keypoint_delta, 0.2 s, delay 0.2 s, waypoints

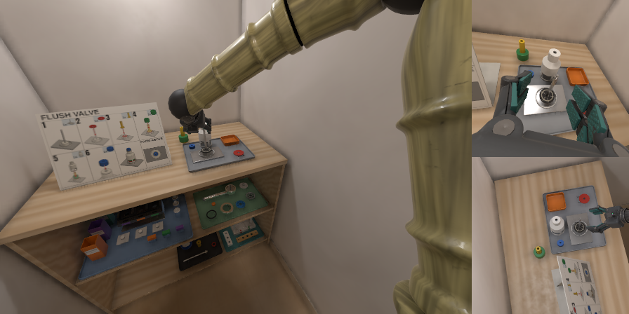R -162 266 646, -5 62 78, 100 1 6, 74. Base. Camera 451, 0 54 84, 100 0 0

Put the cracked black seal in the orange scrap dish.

R499571502514501507514499495 B500500500
